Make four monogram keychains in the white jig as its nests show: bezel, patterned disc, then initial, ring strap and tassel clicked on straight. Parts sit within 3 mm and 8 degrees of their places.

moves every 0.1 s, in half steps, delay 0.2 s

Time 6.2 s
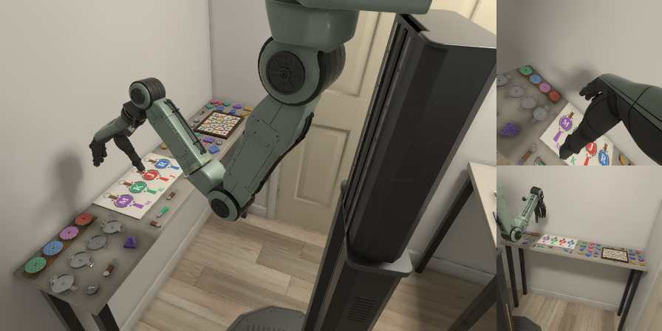C537 R407639437500600500402500519115t519487648i527625649m505626650r484626645e493636400

hold
Rm500498500
Ri497500500m500477498r500488501
Ri495500500m501448482r500451492
Ri493500499m502436455r502430465
Rm502455450r503441438
Rm502481465r503474446
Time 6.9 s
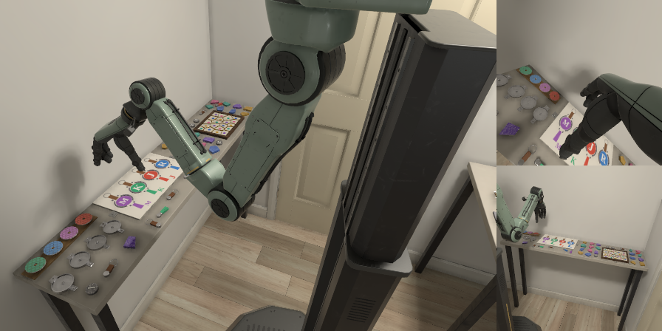C537 R407639437500600500402500519098t519487648i523624649m506584639r483591643e493636400

Rm501496487r501495471
Rm500498492r500500491
Ri500501500m500500494
R500502500t500503501i500497500m500500496
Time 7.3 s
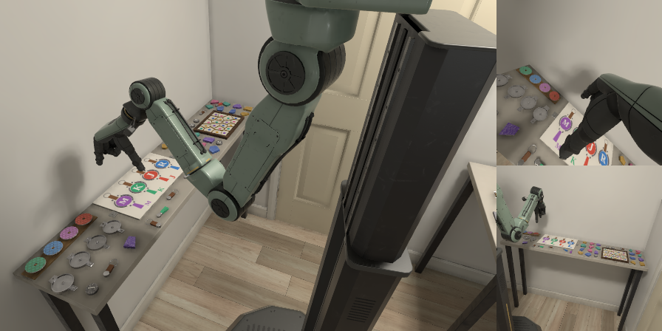C537 R407639437500600500402500519081t520487647i520621650m508553595r486548581e493636400

R499506498500502500500t500507501i500493500
R498508496t500510501i500491500
R498510496500502500500t500511500i500491500
R498514496500504500500t500510500i500490500
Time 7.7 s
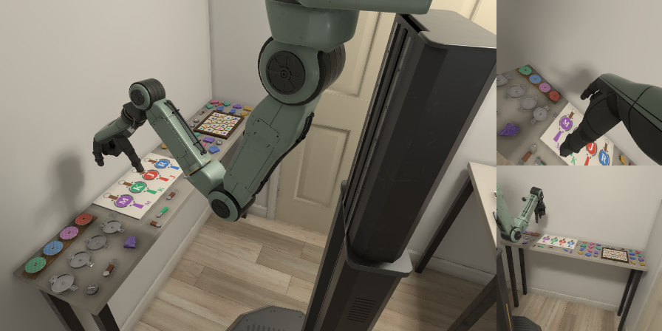C537 R407640437500600500402500519072t520492649i520615650m508553590r487548580e493636399

R498516495500506500500t500510500i500490498
R497520493500506500500t500510500i500489492
R497522493500506500500t500510495i501490486
R495524493500506500500t501511488i502491484
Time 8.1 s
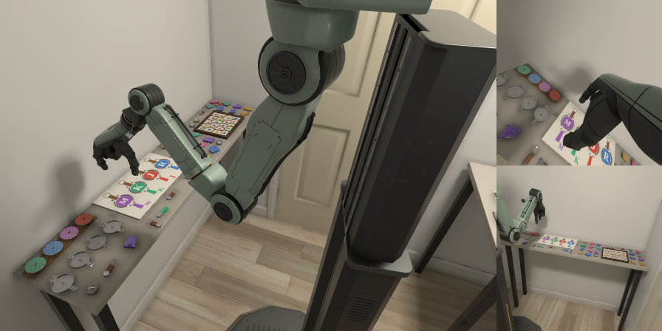C537 R406643436500600500403500523052t520505649i520601649m508553590r487548580e494637398

R495528493500508500500t501510484i502492489
R494530492500508500500t501507486i501491495
R495532489500508500500t501507491i501490499
R493534490501510502500t501508496i501490500
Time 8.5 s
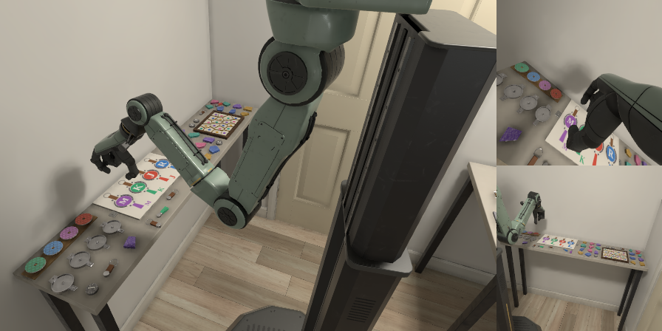C537 R405649435500600500404500528031t521520635i522588631m508553590r487548580e497638395

R493534490501510502500t501510498i501494499
R493534490500510500500i501494499
R496534491500510500500t500506500i501495500
R496534491500510500500t500506500
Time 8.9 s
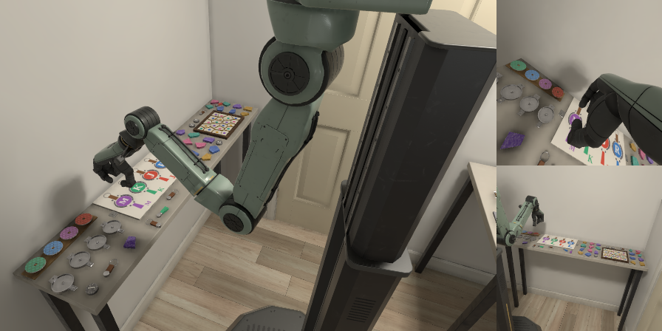C537 R404656432500600500406500535016t522530629i523578630m508553590r487548580e500640392

R493534490501508502500t500499500i500499500
R493536490500508500500t500505497i501492496m500500498r500500498
R495534489500510500500t500499500i499500500m500499500r500501500
R493534490500510500500t500503501i500501501m500500501r500500501
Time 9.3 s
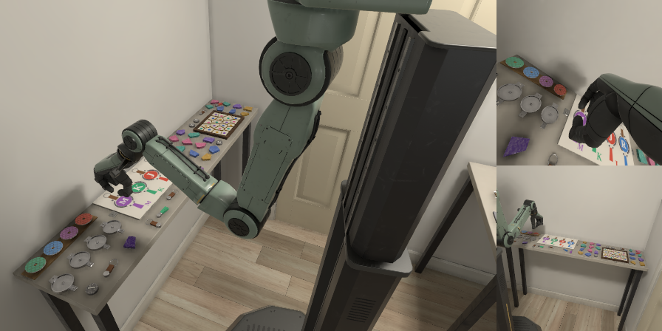C537 R402664430500600500409500541009t522534629i524573630m508553590r487548580e503640389

R494534492503510501500t500502500i500499500m500500501r500500501
R493534490501510502500t501513495i502488494m500500497r500500497
R495534489500510500500t500501500i500501500m500500499r501500500
R494532492500508500500t500501500i500503501r500500501
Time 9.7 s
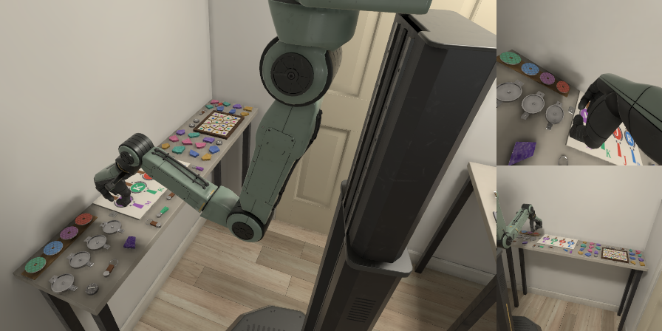C537 R401672428500600500412500548004t523539628i524570629m508552590r487548580e505641387

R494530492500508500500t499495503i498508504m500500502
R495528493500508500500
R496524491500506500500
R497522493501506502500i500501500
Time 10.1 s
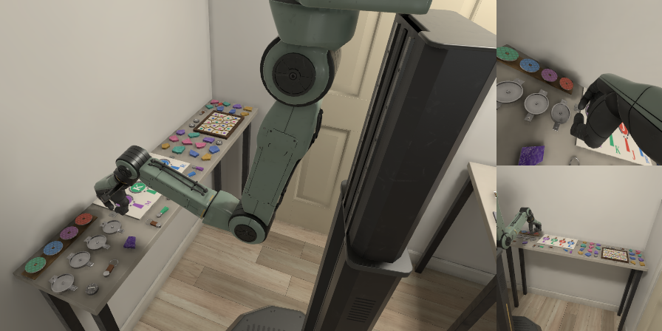C537 R400679426500600500416500554002t522540628i524572630m508552589r487548580e506641386

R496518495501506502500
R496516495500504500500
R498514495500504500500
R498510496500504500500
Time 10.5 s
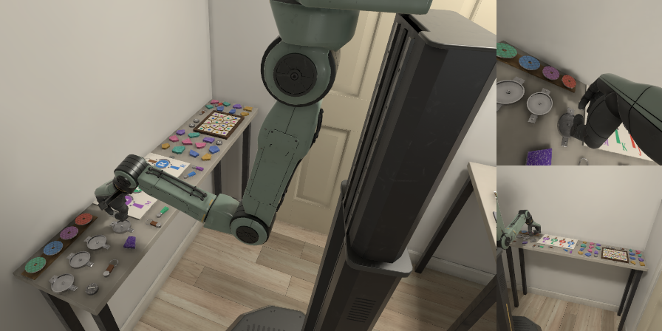C537 R399683425500600500418500558005t522539629i524573631m508552590r487548580e507641385

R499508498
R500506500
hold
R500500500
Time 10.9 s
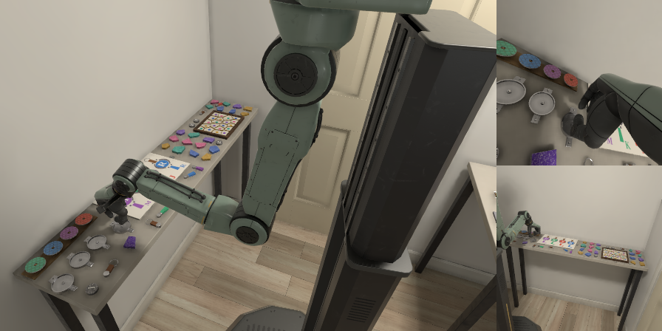C537 R399686424500600500419500559005t522539629i524573631m508552590r487548580e507641385

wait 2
R500486500
R500470500
R500450500
R500438500
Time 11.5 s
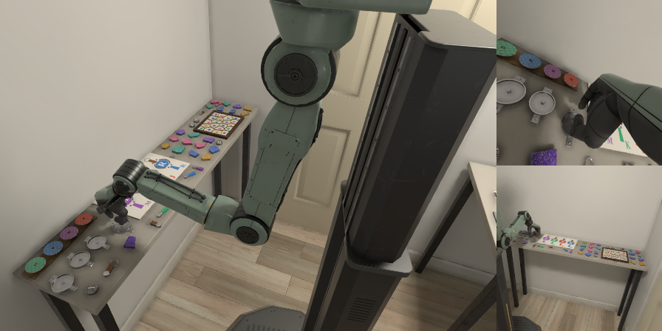C537 R399685424500600500419500559005t522539629i524573631m508552590r487548580e507641385

R500444500
R500462500
R500482500
hold
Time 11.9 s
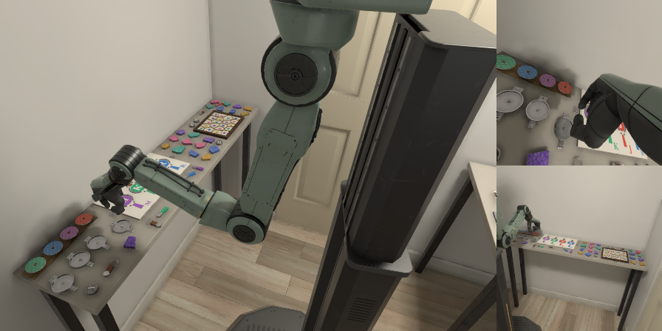C537 R399673424500600500419500559005t522539629i524573631m508552590r487548580e504641385

hold
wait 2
R504508500500502500500
R509518500
R516532502
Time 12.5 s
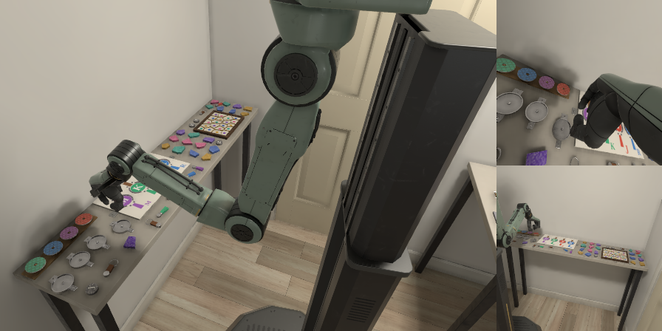C537 R399671424500600500419500559005t522539629i524573631m508552590r487548580e504641386

R523544503500502500500
R526550504
R525548502500502500500
R518536501
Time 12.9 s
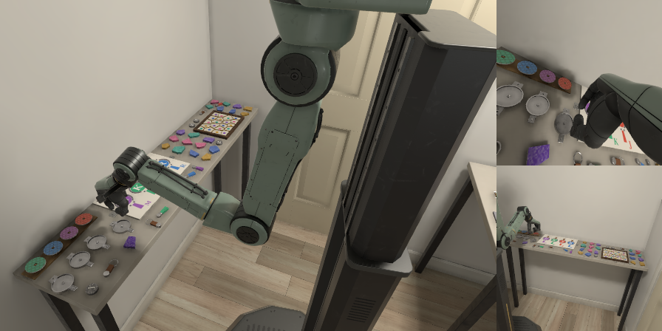C537 R402677424500600500420500560005t522539629i524573631m508552590r487548580e508642384

R512524501
R505510502
hold
R500500500
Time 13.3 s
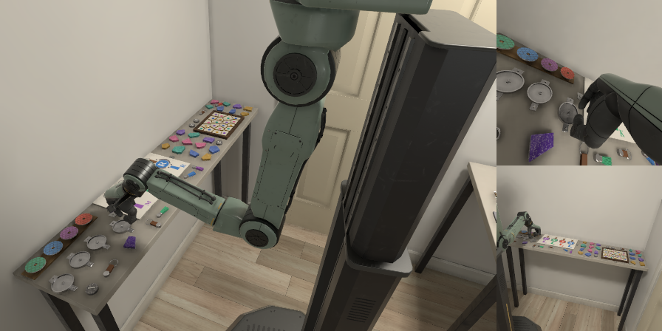C537 R406685425500600500421500561005t522539629i524573631m508552590r487548580e513642383

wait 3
R495506498
R488514497
R482522495
R480528494
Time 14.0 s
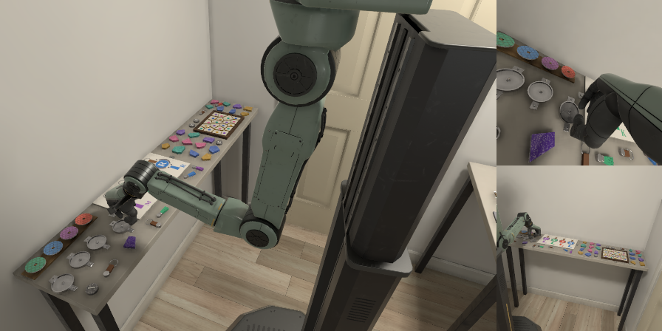C537 R406687425500600500421500561005t522539629i524573631m508552590r487548580e513642383

R485528496
R495522498
hold
hold
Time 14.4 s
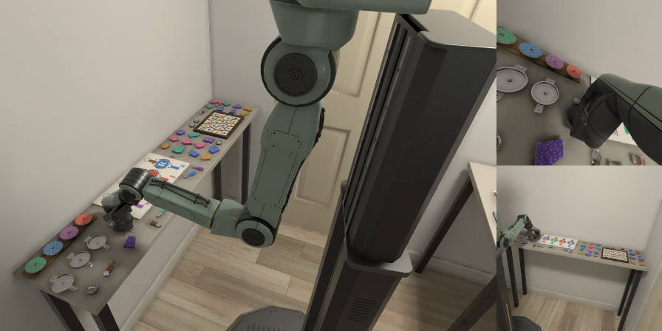C537 R402693424500600500421501561005t522539629i524573631m508552590r487548580e510642384

Rt500502500i500499500
Rt500506500i500495500
hold
Ri500495500
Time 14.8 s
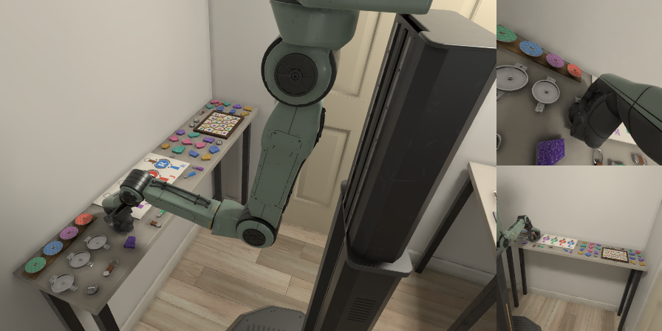C537 R402693424500600500421500561003t522540629i524573630m508552590r487548580e511642383

Rt500503500i500495500
Rt500503500i500495500
Rt500504500i500495500
Rt500504500i500497500
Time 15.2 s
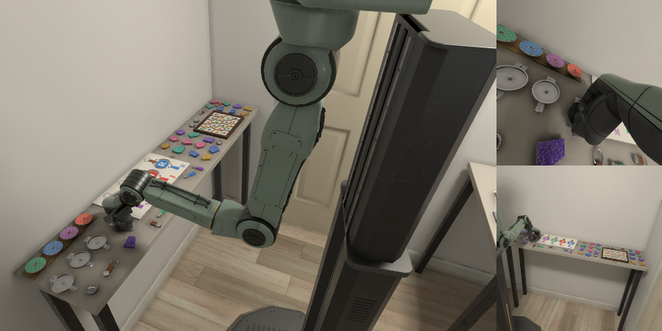C537 R402693424500600500421500561000t522545629i525566631m508552590r487548580e511642383

R500502500t500501499i500498499
Rt501503497i501496497m500500498r500500498
Rt501505496i501494496m500499496r500500496
hold
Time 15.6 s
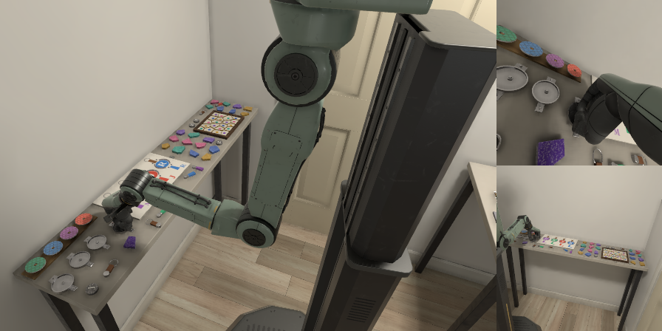C537 R402693424500600500421500561000t522547629i525565631m508552590r487548580e511642383

Ri501495497m500500496r500500496
Rt501504498i501497498m500500496r500500497
Rt501503499i501497499m500500496r500500497
Rm500500497r500501497
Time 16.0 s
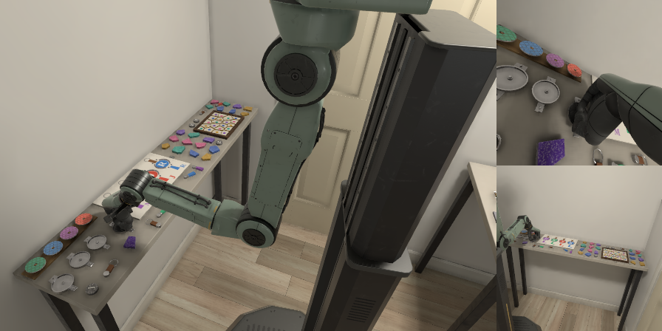C537 R402693424500600500421500561000t522546629i525564631m508552585r487549575e511642383

Rm500501498
Rt500503498r500501499
Rt500504498i500497498m500501499r500501499
R500498500t500505498i500496498m500501498r500501498
R500488500t500503499i500498499
R500474504r499500500
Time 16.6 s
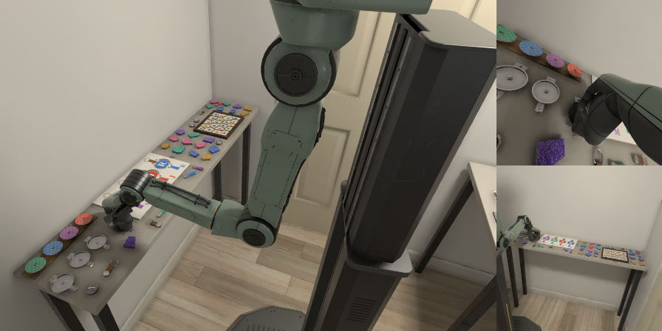C537 R402693424500600500421500561000t522546629i525564631m508553580r487550571e511642383

R502456519t501503498m500500501r500500501
R506448539502500499500r500500502
R513464569
R518486595502502499500
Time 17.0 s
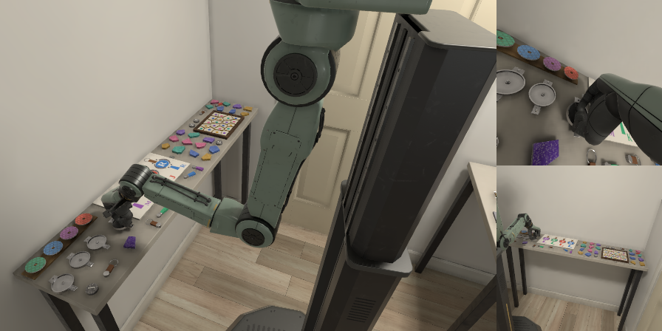C537 R402688426500600500421500561000t522546629i525564631m508553579r486550570e510642384

R519500608504502498500i500497498m500500501
R519502608i501496497m500499500r500500499
R521500607504502498500t501504498m500500499r500500498
R520500605504502498500t501505497i501495497m500501497r500501497
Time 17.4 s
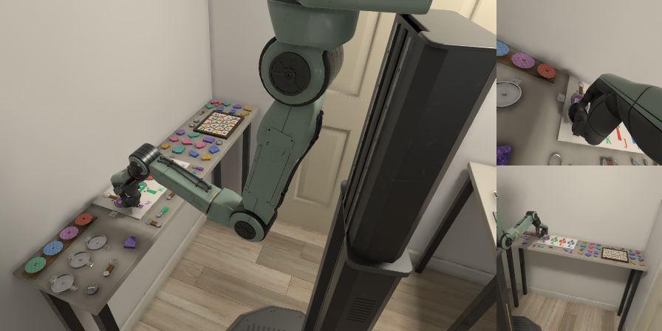C537 R406683444501600502421500561000t522546629i525564631m508553580r486551572e507641388

R521502607m500501497
R519502608504502500500t501506497i501494497r500501498
R520502605505502498500m500500498
R520500605
